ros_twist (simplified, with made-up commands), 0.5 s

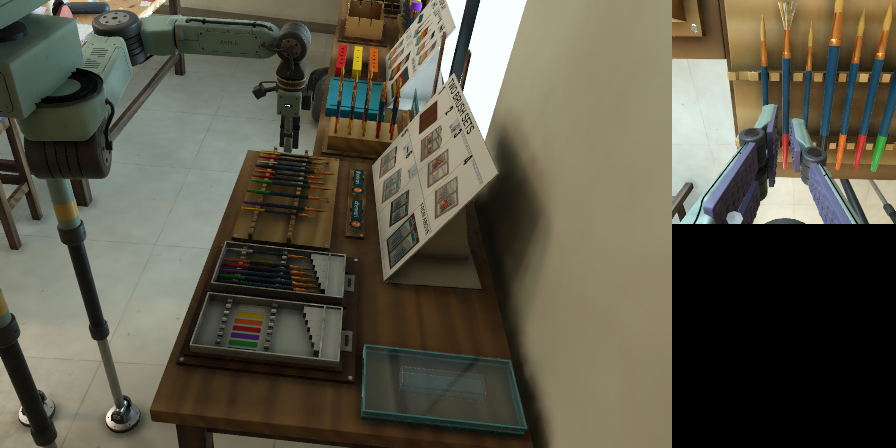R 541 384 869, 0 3 -100, 0 -100 -3, 10. Base. Camera 661 -756 1517, 1 79 -61, 99 6 10

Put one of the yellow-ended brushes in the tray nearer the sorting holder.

twist: {linear: {x: 0.001, y: 0.031, z: -0.027}, angular: {x: -0.03, y: 0.00, z: 0.00}}
gripper: {position: 0.010}
cmd_vel: {linear: {x: 0.000, y: 0.000}, angular: {z: 0.000}}
